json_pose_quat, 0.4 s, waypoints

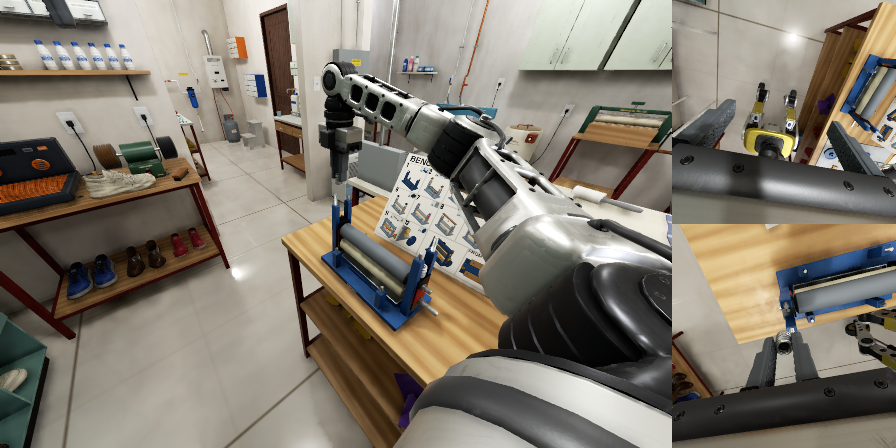R 527 -418 269, 0 0 -100, -100 5 0, 20. L 403 16 531, 0 0 -100, 0 -100 0, 110. Base. Head -40 34. Camera 108 -56 493, 63 -53 -56, -64 -77 0
{"right": {"position": [0.527, -0.418, 0.269], "rotation": [0.001, -0.689, 0.725, -0.001], "gripper": 0.020}, "left": {"position": [0.403, 0.016, 0.531], "rotation": [0.001, 1.000, 0.000, 0.001], "gripper": 0.110}, "base": [0.000, 0.000, 0.000], "head": [-0.698, 0.600]}

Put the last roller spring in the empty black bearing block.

{"right": {"position": [0.517, -0.422, 0.243], "rotation": [0.001, -0.689, 0.724, 0.000], "gripper": 0.016}}
